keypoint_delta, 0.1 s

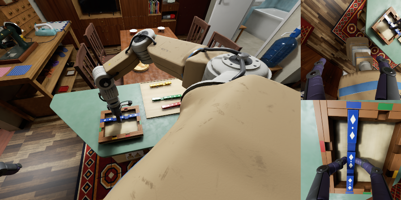R -179 584 323, 0 100 0, 20 0 -98, 14, tips 0 -15 145, 0 15 146. L -287 224 -39, 0 100 0, 57 0 82, 126, tips 0 75 146, 0 -74 147. Base. Head -55 52. Camera 620, 0 79 62, 100 0 0

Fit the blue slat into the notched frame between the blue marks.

R500494501499500504501500495t500498500i500502500 L500500500499500501499500501 B500500500 E501500
